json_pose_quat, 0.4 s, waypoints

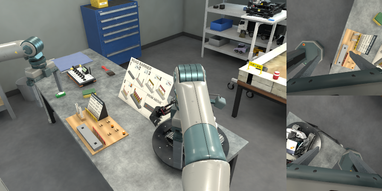R 536 -439 336, 0 0 -100, -99 -17 0, 128. L 508 275 305, 0 0 -100, 98 18 0, 128. Base. Camera 77 -651 878, 65 52 -55, 59 -81 -6
{"right": {"position": [0.536, -0.439, 0.336], "rotation": [0.002, -0.766, 0.643, 0.001], "gripper": 0.128}, "left": {"position": [0.508, 0.275, 0.305], "rotation": [0.001, 0.642, 0.767, 0.001], "gripper": 0.128}, "base": [0.000, 0.000, 0.000]}

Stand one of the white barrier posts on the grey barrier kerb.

{"right": {"position": [0.537, -0.439, 0.336]}, "left": {"position": [0.509, 0.276, 0.305]}, "base": [0.029, 0.112, -0.059]}
